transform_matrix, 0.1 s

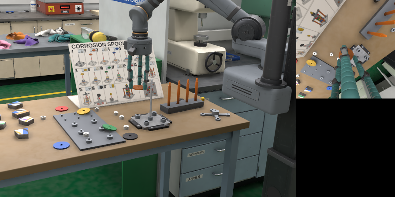R 557 281 927, 0 0 -100, -7 -100 0, 52. Camera -833 996 1401, 83 -46 -32, -47 -88 3
matrix: 0.998 -0.070 0.003 0.557 -0.070 -0.998 0.003 0.281 0.003 -0.004 -1.000 0.927; gripper: 0.052

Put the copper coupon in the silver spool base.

matrix: 0.998 -0.070 -0.011 0.518 -0.070 -0.998 -0.003 0.281 -0.010 0.004 -1.000 0.965; gripper: 0.047
